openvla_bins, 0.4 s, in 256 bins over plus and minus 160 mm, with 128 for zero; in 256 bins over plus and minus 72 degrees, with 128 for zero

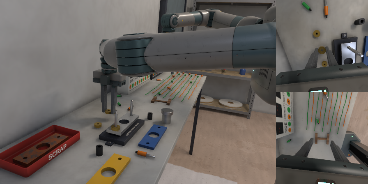R 146 -114 1172, -5 95 29, 93 16 -34, 72. L -125 77 923, -6 95 30, 93 16 -34, 31. Base. Camera 1194, 6 -95 -29

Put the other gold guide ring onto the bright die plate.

128 128 128 128 128 128 143 142 74 107 127 128 128 0 128 128 128
